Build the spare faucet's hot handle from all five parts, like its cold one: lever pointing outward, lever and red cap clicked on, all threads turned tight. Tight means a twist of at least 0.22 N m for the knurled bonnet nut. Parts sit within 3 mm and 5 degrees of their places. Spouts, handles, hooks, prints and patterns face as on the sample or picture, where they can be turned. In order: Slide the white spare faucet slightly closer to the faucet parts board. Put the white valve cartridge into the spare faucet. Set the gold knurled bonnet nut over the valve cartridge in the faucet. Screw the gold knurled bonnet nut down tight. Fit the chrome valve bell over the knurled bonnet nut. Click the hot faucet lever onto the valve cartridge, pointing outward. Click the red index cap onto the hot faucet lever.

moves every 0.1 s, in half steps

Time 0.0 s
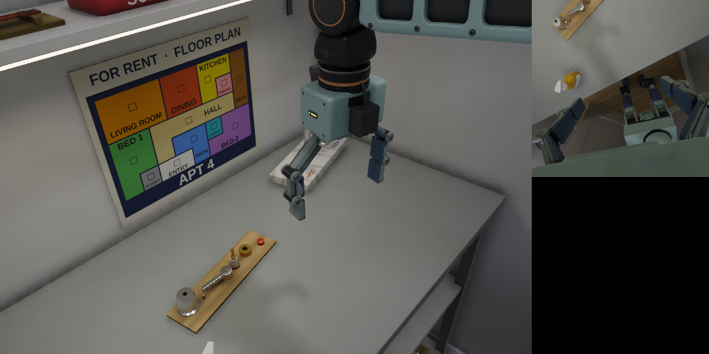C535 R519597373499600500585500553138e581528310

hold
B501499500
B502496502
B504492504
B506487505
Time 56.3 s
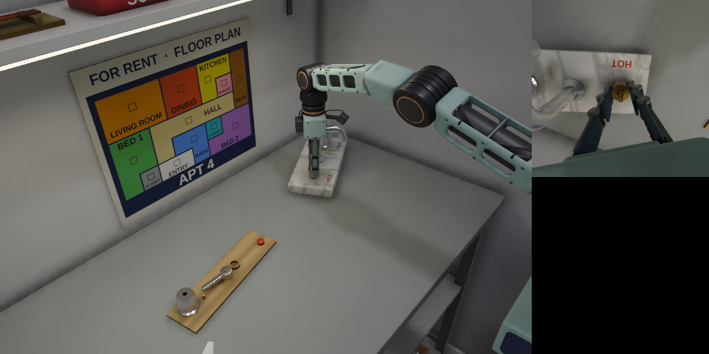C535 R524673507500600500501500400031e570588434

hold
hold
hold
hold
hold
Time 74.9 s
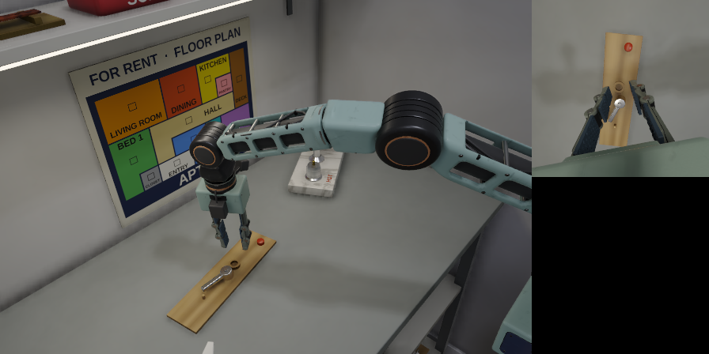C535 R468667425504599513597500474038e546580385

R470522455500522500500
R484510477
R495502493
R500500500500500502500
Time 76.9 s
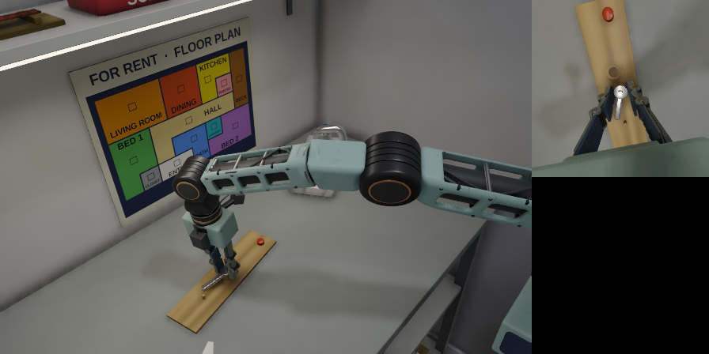C535 R464679417507599512586500449027e541594384

hold
hold
hold
R500484500
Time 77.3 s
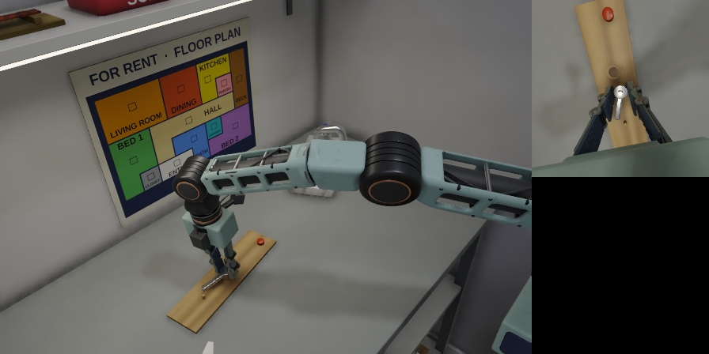C535 R464679417507599512586500449026e541594384

R503470506
R519460529498494500500
R536462556496488501500
R548458575496486501500
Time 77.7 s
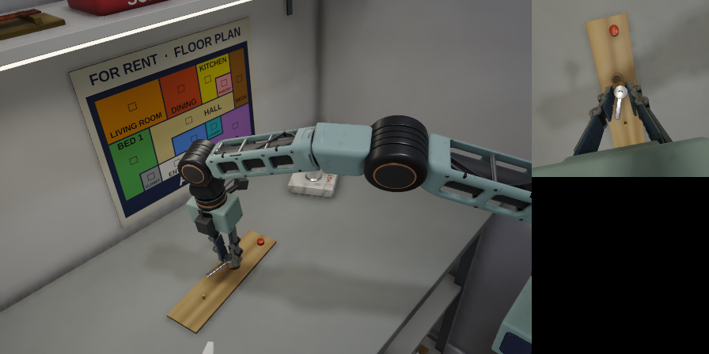C535 R467672423506599511588500453026e544586386

R551458580496484501500
R551460580496484501500
R550462578496484501500
R553464580498484500500
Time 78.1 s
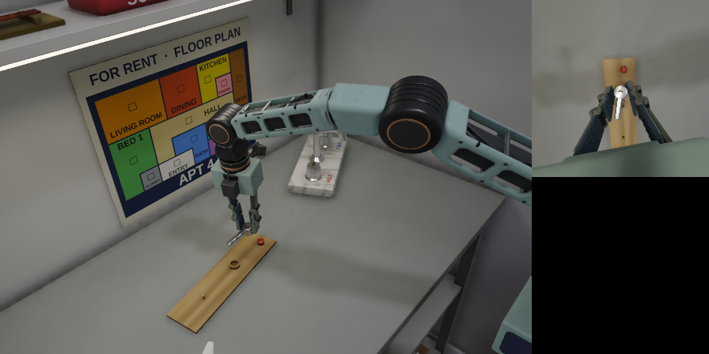C535 R478663441504600509593500464026e551574394

R553464582498484500500
R551466580498484500500
R551468582498484500500
R554472584496484501500
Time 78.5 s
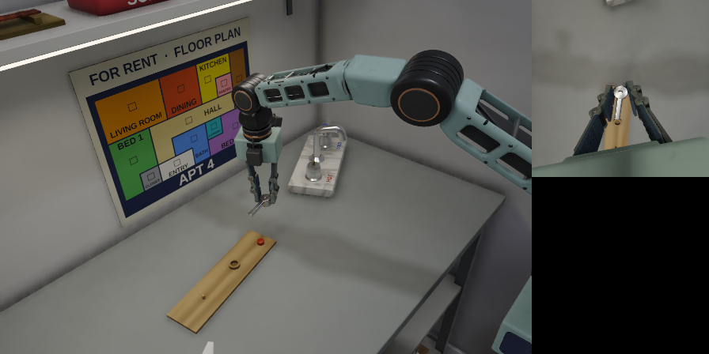C535 R490656458502600508597500476026e558568403

R554474584496484501500
R554476584498484500500
R554480586498484500500
R554486584496484503500
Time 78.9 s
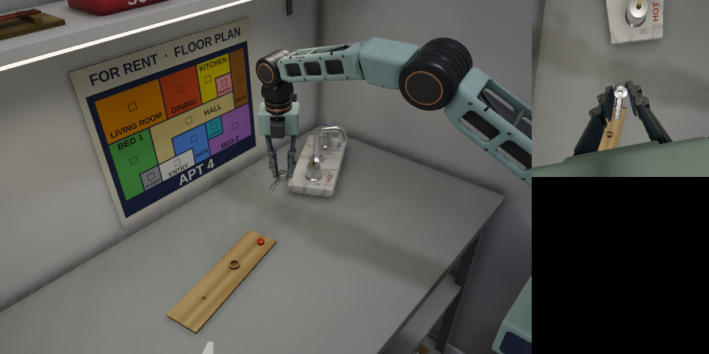C535 R502651477501600506599500488026e564568414

R554490586496484503500
R554494586498486502500
R554502584498486502500
R554510584498484502500
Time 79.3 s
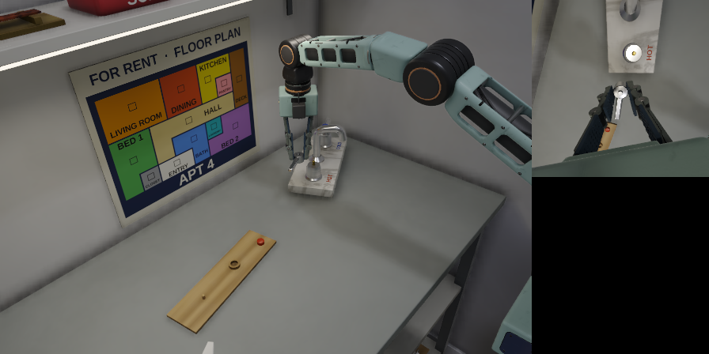C535 R513649495498600503600502499026e571573426

R551516580498484502500
R539518562500488500500
R526516542500492500500
R512508520
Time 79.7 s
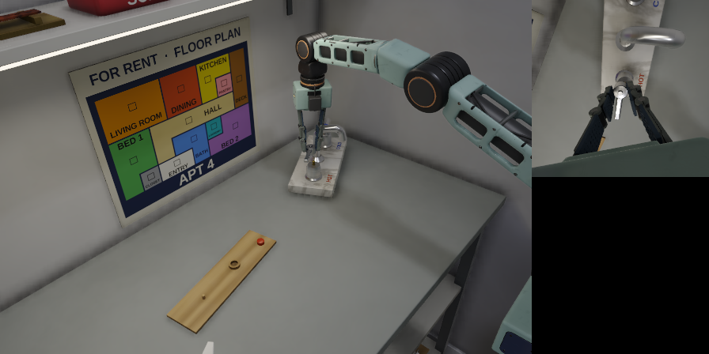C535 R522653509497600502600503509026e575582436

R503502506
hold
hold
R505516491493498505500
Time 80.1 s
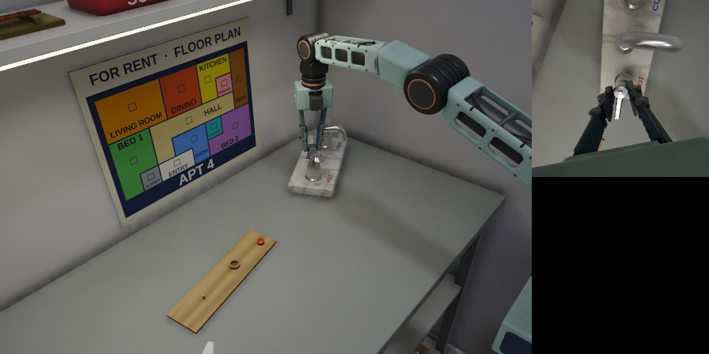C535 R523653510497600502600503509026e575583436

R507530484488498510500
R506528489490498510500
R503520493
R500514498498500500500
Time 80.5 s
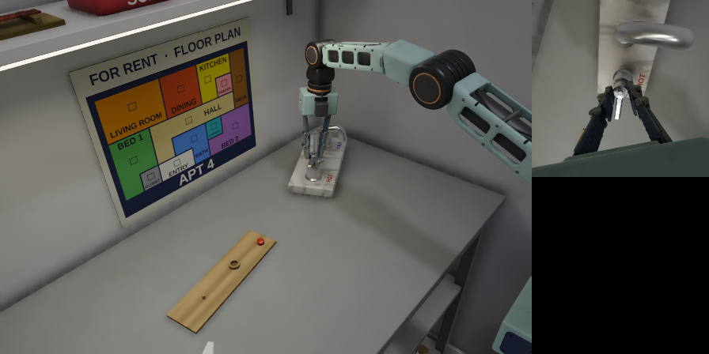C535 R524659508492600496599509510026e578581438

R500510500
hold
hold
R500500498
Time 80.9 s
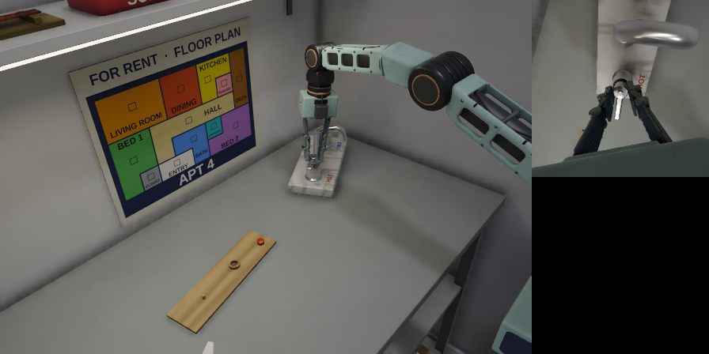C535 R524660508492600495599509510026e578582438

hold
R498500500
hold
hold
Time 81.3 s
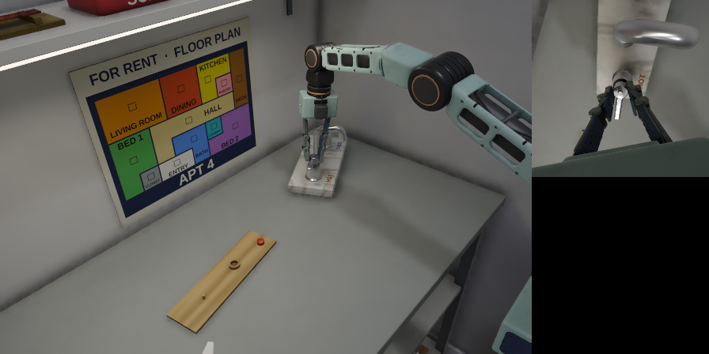C535 R524660508492600495599508510026e577582438

R500512500
R500524500
R500530500498500500500
R500532500498500498500
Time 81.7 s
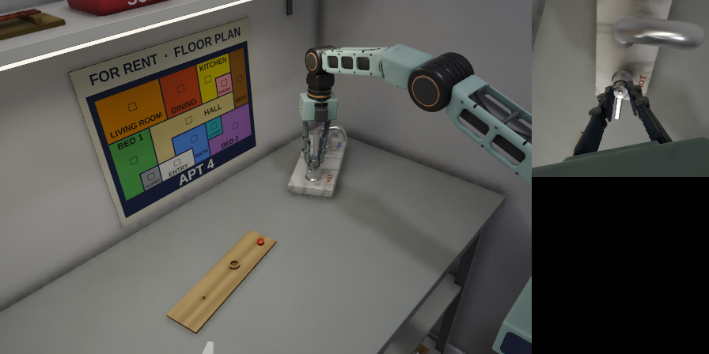C535 R524662508492600496599509510027e577583438

R498542500
R498550500495500497500
R500550500
hold
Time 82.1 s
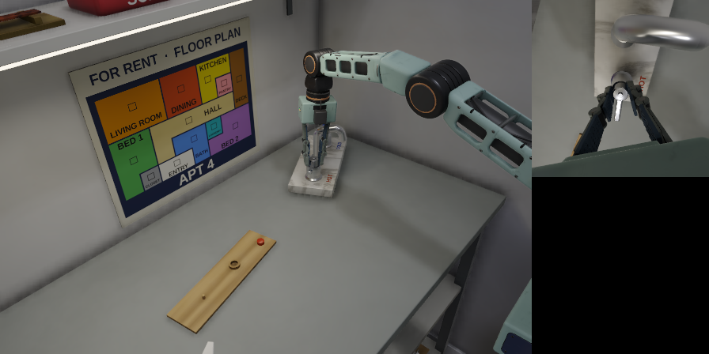C535 R524664508494600495599507510027e576586439

hold
R500526500498500502500
R500516500
R500506500501500504500
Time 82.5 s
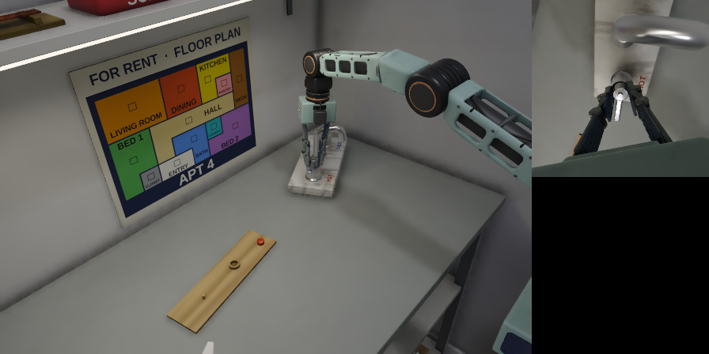C535 R524664508494600495599507510026e576585439

R500496502
R500494502
R500494502501500504500
hold
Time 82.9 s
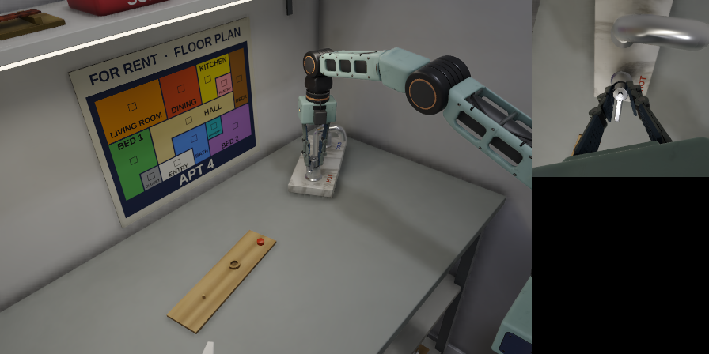C535 R524664508494600495599507510026e577584438

hold
R500494502501500504513
hold
R500498500
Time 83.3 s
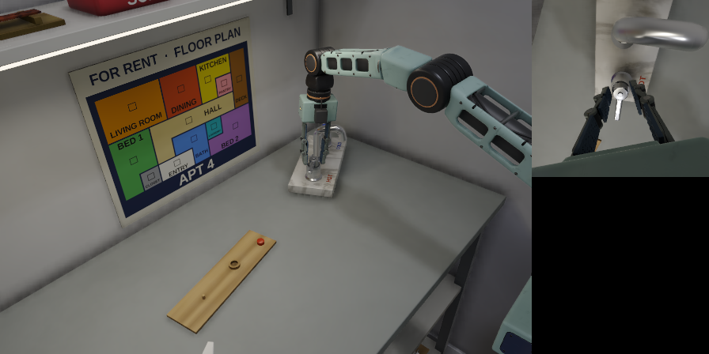C535 R524663508492600496599508510040e577583438

hold
hold
hold
R500482500
R497464496500498500490
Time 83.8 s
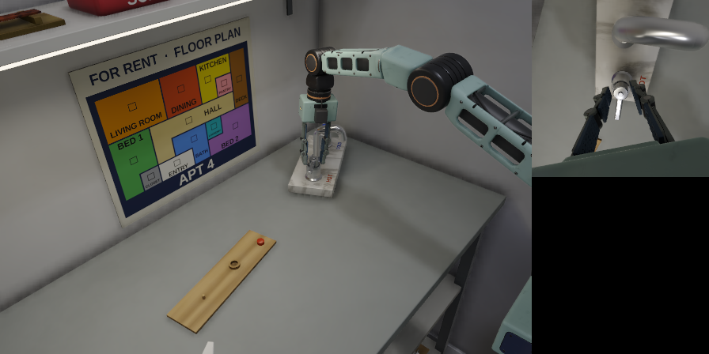C535 R524662508492600495599509510040e577582438

R485450474502486502500
R466450447505474503500
R452460425507468503500
R448480414506464501500e481442436
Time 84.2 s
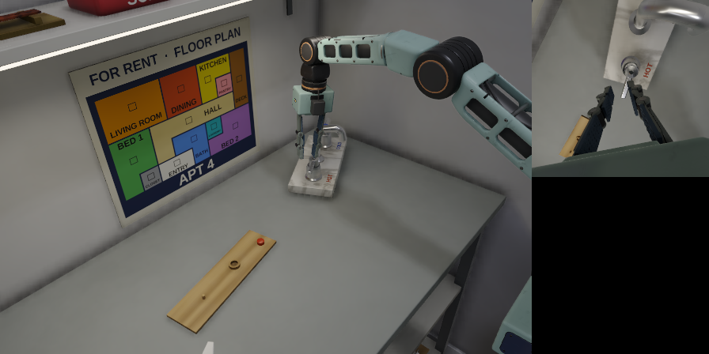C535 R518652498490600497596510526030e577571431

R445496410506464501500
R443506411508464501500
R444514412508464501500
R444520414506464501500
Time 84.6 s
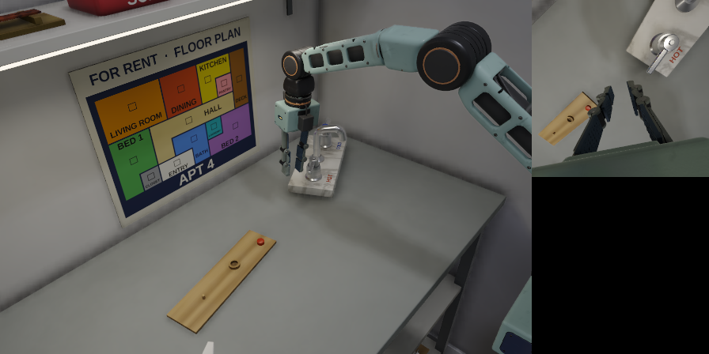C535 R506653479490600501585508552030e572562418

R446526414506464501500
R448532416506464501500
R448536416506464501500
R449542418506464501500
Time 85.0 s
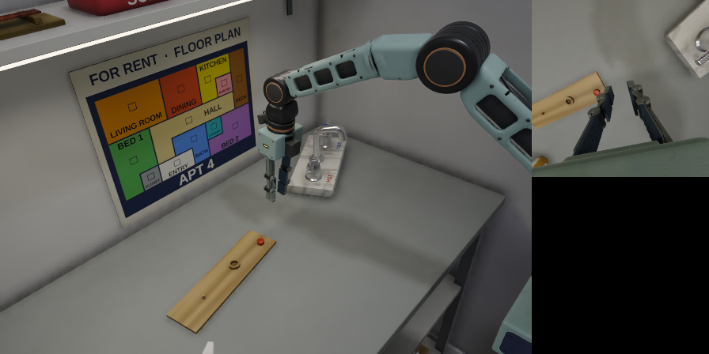C535 R494660461489599503568505573030e568560410

R450548424508464501500
R455552431508466501500
R466548447504474501500
R480538467502482502500
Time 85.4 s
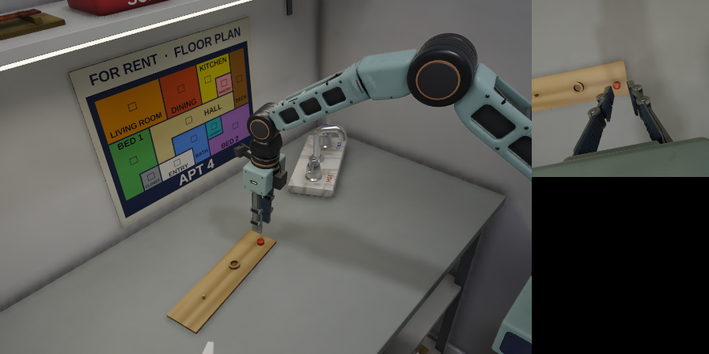C535 R485671446488599506549501587030e563563404

R491520485502490502500
hold
hold
hold
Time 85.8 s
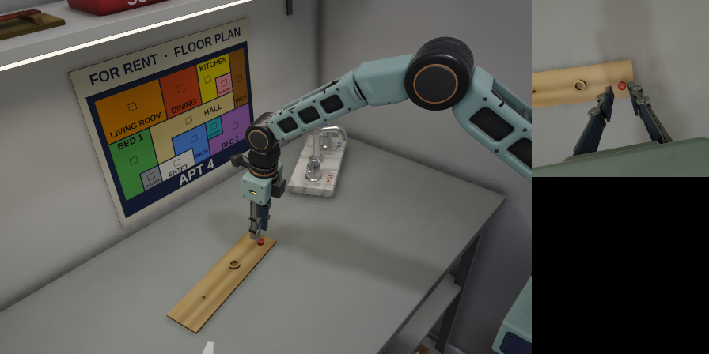C535 R483673444487599506545500590030e562564404

R500520502
R500536502
R500540502
R500526502
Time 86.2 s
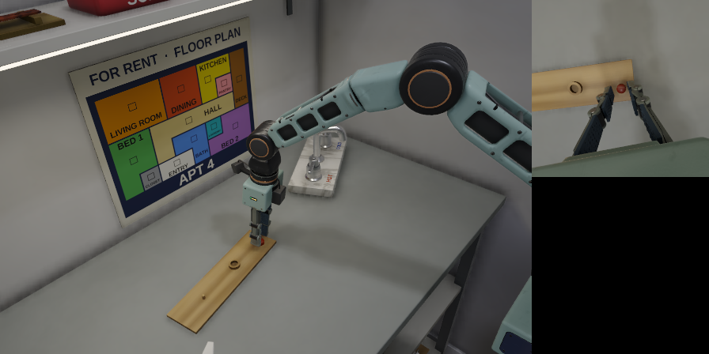C535 R483679444487599506545500589030e560567405

R500512500
hold
hold
R500500500500500500470
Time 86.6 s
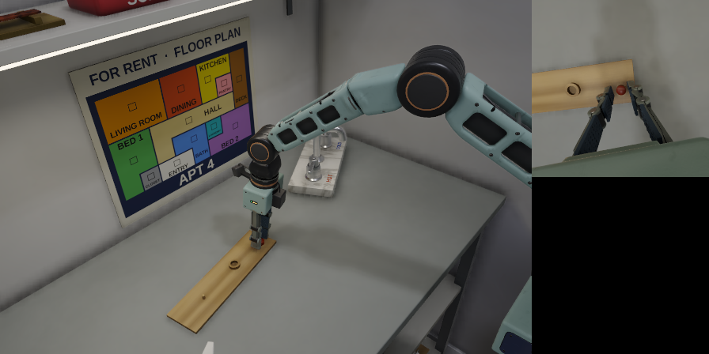C535 R483681444487599506545500589030e560567405

hold
hold
hold
hold
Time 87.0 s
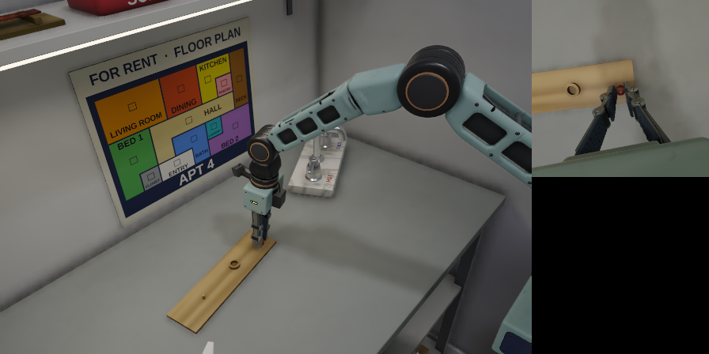C535 R483681444487599506545500589017e560567405

hold
hold
hold
R500484500
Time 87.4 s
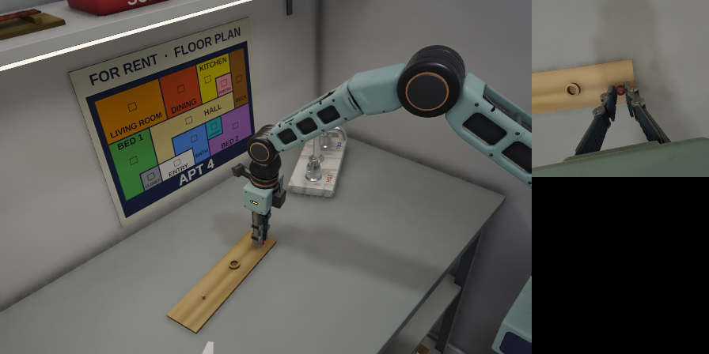C535 R483680444487599506545500589017e560567405

R503468506
R517458527500502500500
R532456553500506498500
R543454572498508498500
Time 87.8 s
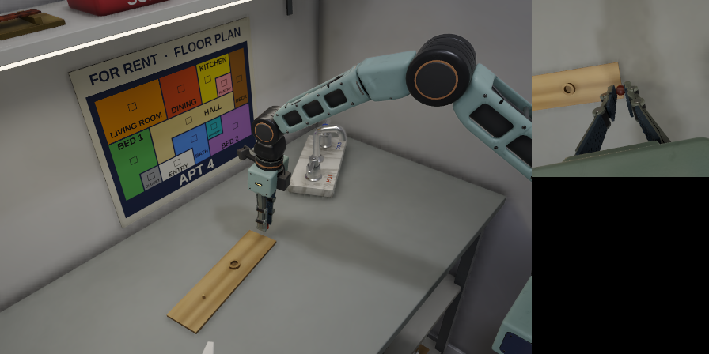C535 R488671452488599507547500588017e564564407

R546456575498508500500
R548458577500508500500
R549458579500508500500
R547460579500508500500
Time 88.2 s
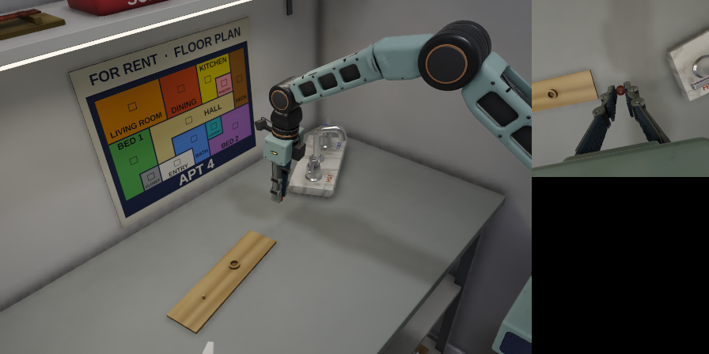C535 R497663466488599507552501586017e571560413

R549464583500510500500
R551468582502510500500
R551470582502508500500
R549474583500508500500
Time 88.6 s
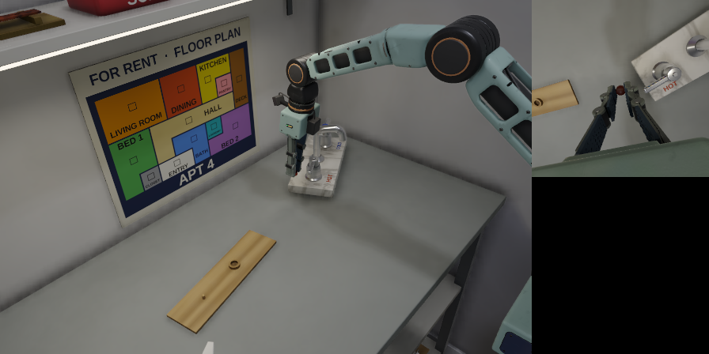C535 R509655486488599508558500582017e576560420

R552480586500508500500
R552488584500508500500
R549494579500508500500
R537500562502506500500
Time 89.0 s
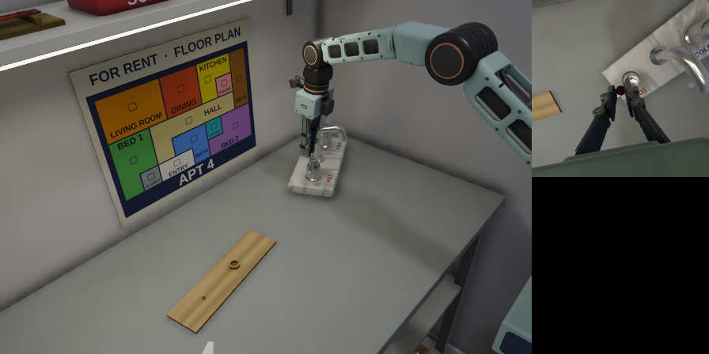C535 R520653504489599508563501578017e580566429

R526504542502504500500
R512502522
hold
R500500500
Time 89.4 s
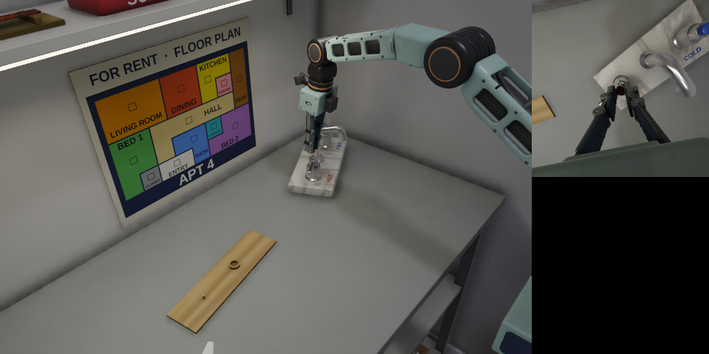C535 R523653508489599509564500577017e581568432

hold
R502502500
R505512495
R508522490
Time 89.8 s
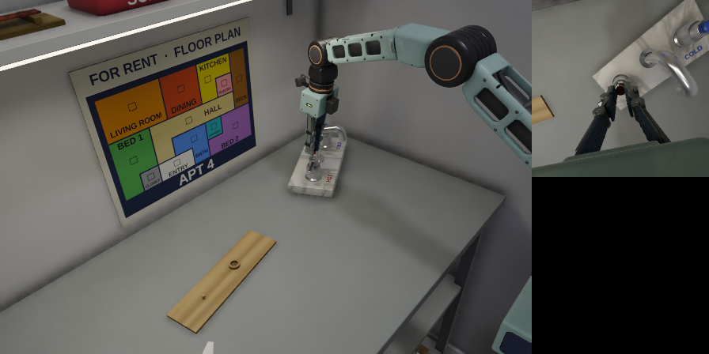C535 R523655507489599509564500577017e581568432

R505520493
R502514498
R500512500
R500512500
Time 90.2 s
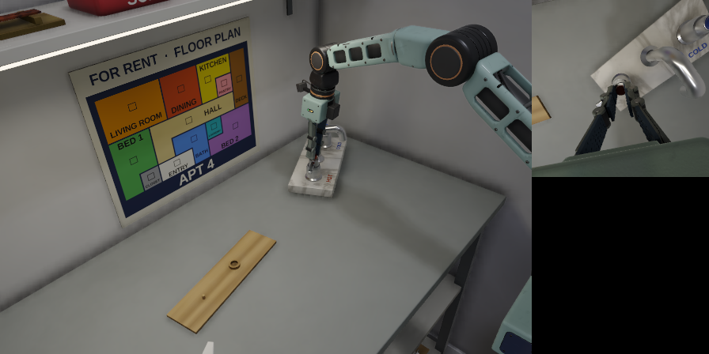C535 R524658507489599509564500577017e582567431

hold
hold
R500512498
R500520498498500500500
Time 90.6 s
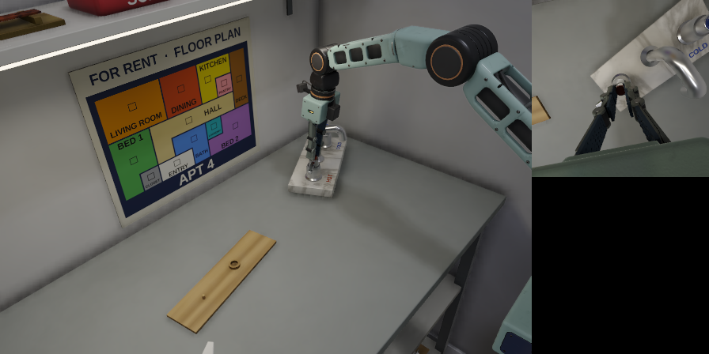C535 R524658507489599510564500577017e582567431

R500530500498500498500
R500538500495500497500
R500546498
R500552498495500497500
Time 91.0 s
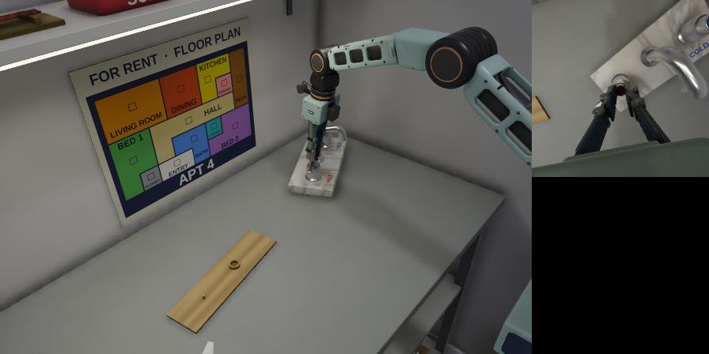C535 R524659507489599509564500577018e581569432

R500552498
hold
hold
R500534498
R500520498498500498500
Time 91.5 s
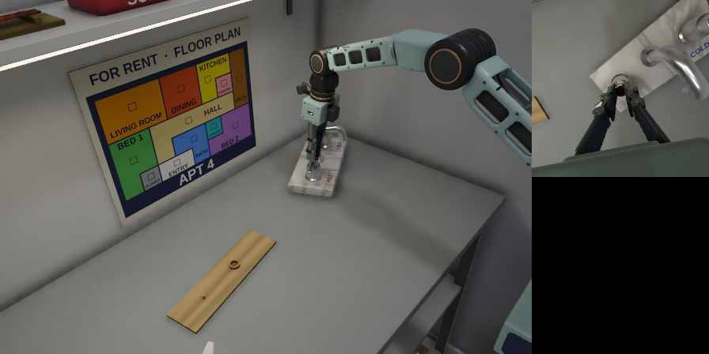C535 R524659507489599509564500577017e581570433

R500508498500500500500
R500498498
R500496498
hold
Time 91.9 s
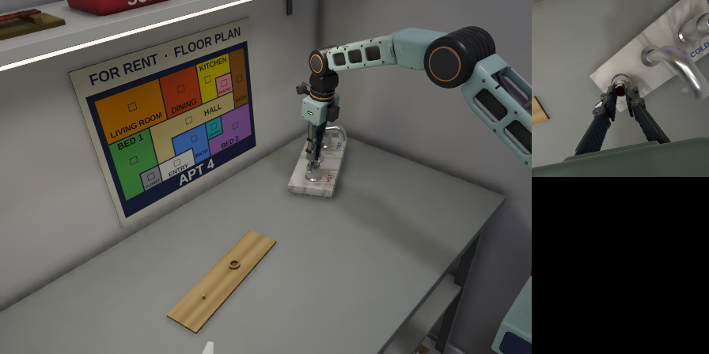C535 R524659507489599509564500577017e581568432

hold
R500496498500500502513
hold
hold
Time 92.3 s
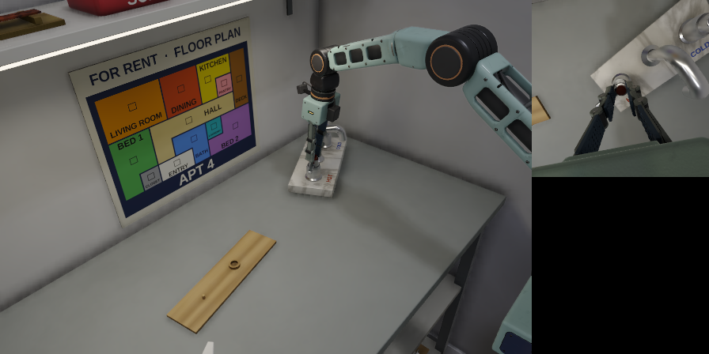C535 R524659507488599509564501577029e582568432

hold
hold
hold
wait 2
R500478502
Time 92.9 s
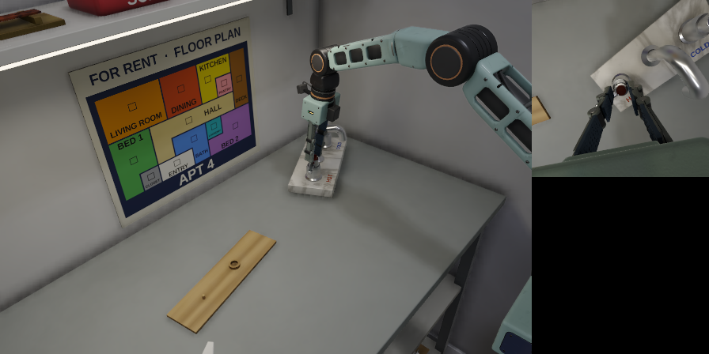C535 R524659507488599509564501577030e582568432

R500452500500500500540
R502424500500500500540
R504416497500500500540
R502426500500500500540
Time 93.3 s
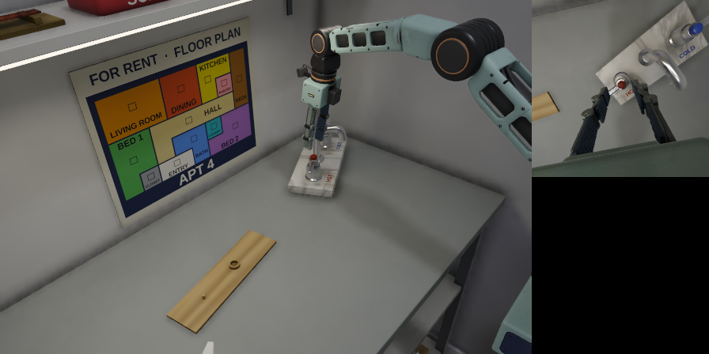C535 R524645507488599509564501577053e583564430

R502446500500500498540
R502474500500500498533
R500492498
hold
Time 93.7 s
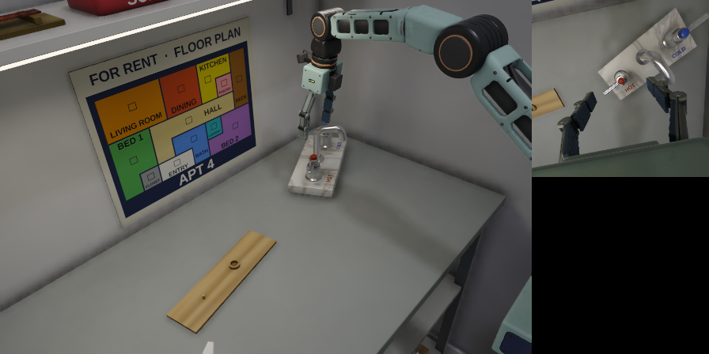C535 R525637506489599509564500577100e584563429

hold
hold
hold
hold
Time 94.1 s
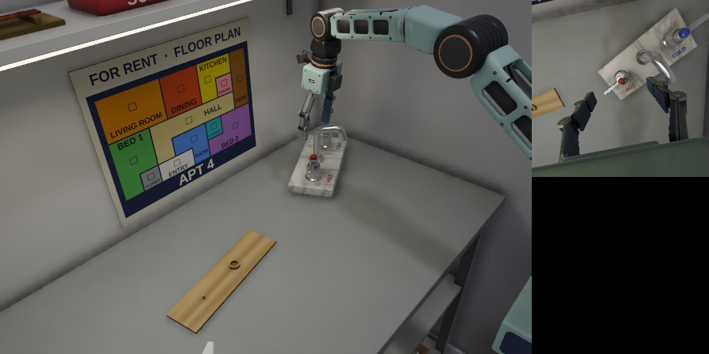C535 R524637506489599509564500577100e584563429

hold
hold
hold
hold
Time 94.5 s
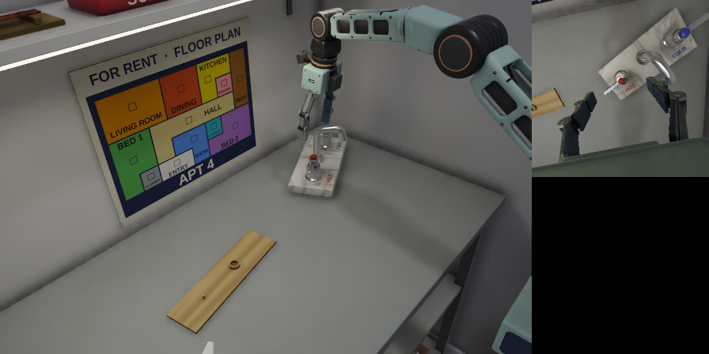C535 R524637506489599509564500577100e584563429

done
